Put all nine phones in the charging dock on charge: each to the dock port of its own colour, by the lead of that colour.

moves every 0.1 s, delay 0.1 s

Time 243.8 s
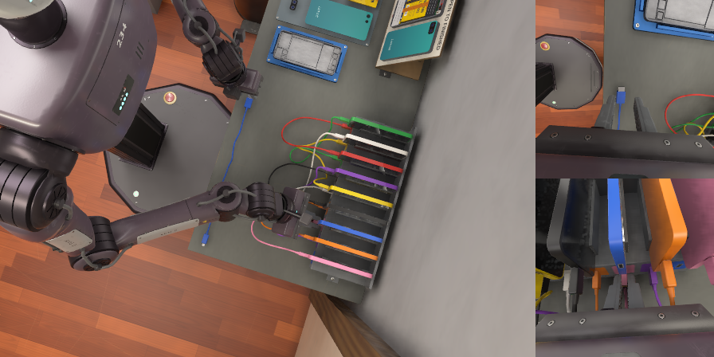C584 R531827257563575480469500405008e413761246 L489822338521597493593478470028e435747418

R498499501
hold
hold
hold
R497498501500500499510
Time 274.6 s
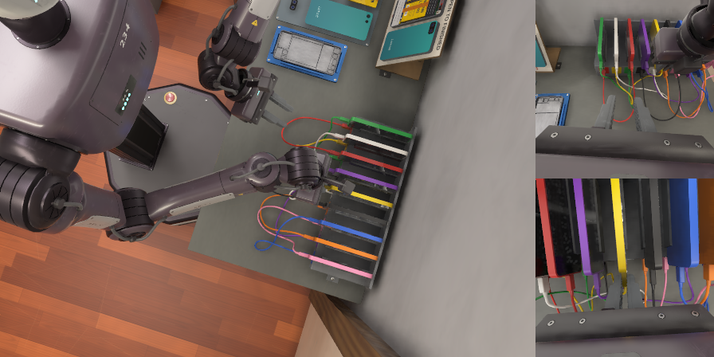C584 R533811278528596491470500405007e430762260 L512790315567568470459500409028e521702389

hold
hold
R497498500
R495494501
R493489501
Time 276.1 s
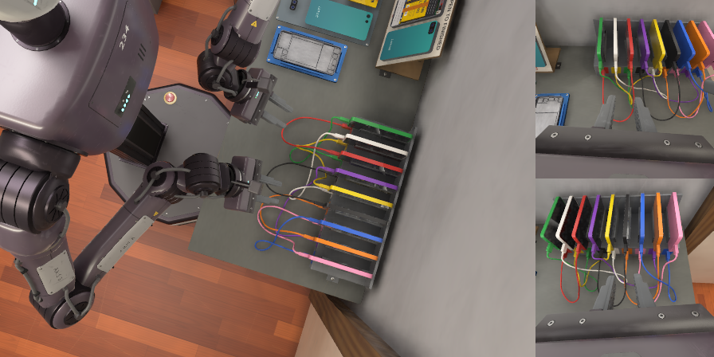C584 R504791272568572489482502402028e404747220 L511790314567568470459500409028e520702389

R488499497
hold
R499500500499500500500
hold
hold
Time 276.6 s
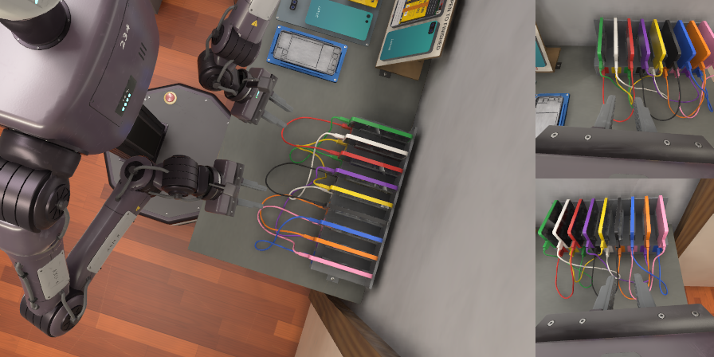C584 R497790270571568485479500402028e401746219 L512790315567568470459500409028e521702389

hold
hold
hold
R499500501
hold
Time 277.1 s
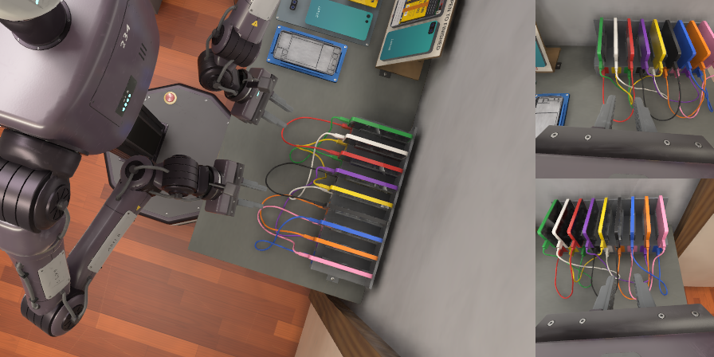C584 R497791270571568485479500402028e402746219 L512790315567568470459500409028e521702389

hold
R499499501
hold
hold
hold
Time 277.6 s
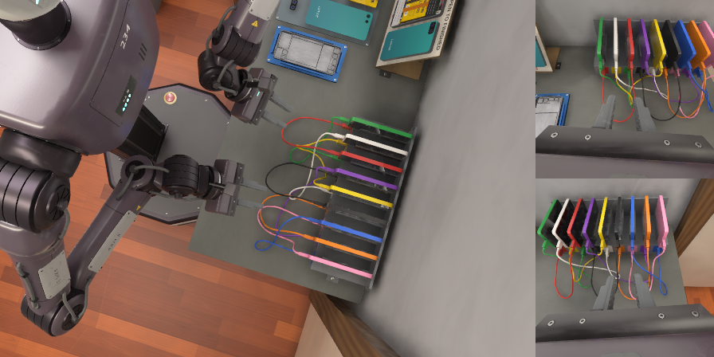C584 R497791270571568485479500402028e402746219 L512790315567568470459500409028e521702389

done
